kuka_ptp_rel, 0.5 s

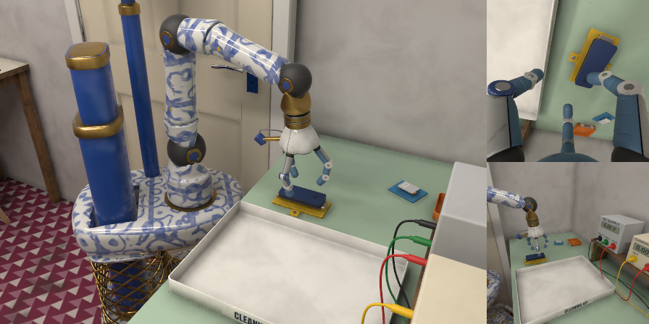R joints -21 -3 -65 107 -2 67 -84, 325 -275 110, 11 -7 -99, 77 64 4, 72, tips 0 -51 147, 36 21 144, -35 21 144. Torso joints 292. Base. Camera 53 -1119 698, 13 84 -52, 99 -16 -1

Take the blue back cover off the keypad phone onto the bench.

PTP_REL {A1 -1.48, A2 6.73, A3 3.18, A4 3.06, A5 5.05, A6 -8.25, A7 18.26}
GRIP(60.9)
SET_thumb({thumb_x 0.0, thumb_y 7.9, thumb_z -2.0})
SET_index({index_x -4.0, index_y -2.5, index_z -1.9})
SET_middle({middle_x 3.7, middle_y -2.2, middle_z -2.1})
